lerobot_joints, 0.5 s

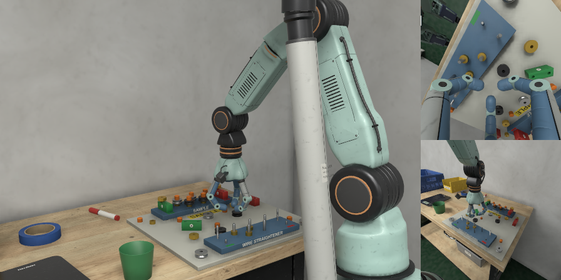R joints -10 6 125 -2 41 7, 351 65 82, 0 0 -100, 100 10 0, 27, tips 0 -21 132, 18 11 133, -19 11 132. Torso joints 271. Base. Camera -599 803 509, 80 -57 -19, -58 -81 -2
{"j1.pos": -10.3, "j2.pos": 6.4, "j3.pos": 124.7, "j4.pos": -2.4, "j5.pos": 41.2, "j6.pos": 6.6, "grip.pos": 19, "thumb_x.pos": 0.0, "thumb_y.pos": -21.5, "thumb_z.pos": 131.9, "index_x.pos": 18.0, "index_y.pos": 10.7, "index_z.pos": 132.5, "middle_x.pos": -18.6, "middle_y.pos": 10.8, "middle_z.pos": 132.2, "t1.pos": 271.1, "forward.pos": 0.0, "left.pos": 0.0, "turn_left.pos": 0.0}

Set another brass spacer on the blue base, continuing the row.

{"j1.pos": -16.1, "j2.pos": 20.8, "j3.pos": 101.5, "j4.pos": -2.8, "j5.pos": 49.9, "j6.pos": -6.6, "grip.pos": 19, "thumb_x.pos": 0.0, "thumb_y.pos": -21.6, "thumb_z.pos": 132.9, "index_x.pos": 18.2, "index_y.pos": 10.9, "index_z.pos": 132.5, "middle_x.pos": -19.0, "middle_y.pos": 10.9, "middle_z.pos": 132.2, "t1.pos": 271.1, "forward.pos": 0.0, "left.pos": -0.2, "turn_left.pos": 0.0}
